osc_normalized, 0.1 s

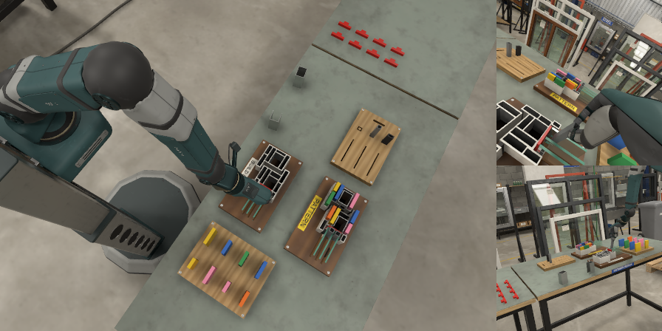R 233 -502 1000, 24 -4 -97, -1 -100 4, 2, tips 15 35 124, 16 60 125, 7 45 63. Base. Camera -10 -588 1960, 29 16 -94, 53 -85 2

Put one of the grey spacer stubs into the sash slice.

[0.014, -0.003, -0.035, -0.003, -0.008, 0.000, 1.00, 0.000, 0.000, 0.000, 0.000, 0.000, 0.000, 0.000, 0.000, 0.000, 0.000, 0.000, 0.000]
